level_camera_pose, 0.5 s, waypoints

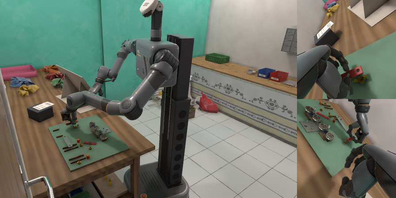R -341 634 1365, 0 100 0, -53 0 -85, 11, tips 17 27 108, 26 65 109, 6 44 75, -13 40 67. L -456 684 1162, 0 100 0, 76 0 -65, 5, tips 17 -30 108, 25 -58 109, 6 -44 66, -13 -42 59. Base. Camera 1511, 1 40 92, 100 -3 0
R415658591500600500447500415011t500500500i500500500m500500500r500500500 L386671540500600500576500435005t500500500i500500500m500500500r500500500 B500500500

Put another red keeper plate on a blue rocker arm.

R415658591500600500447500415012t500499500m500499500 L407667530500600500600500496000t501495498i500505497m500500499
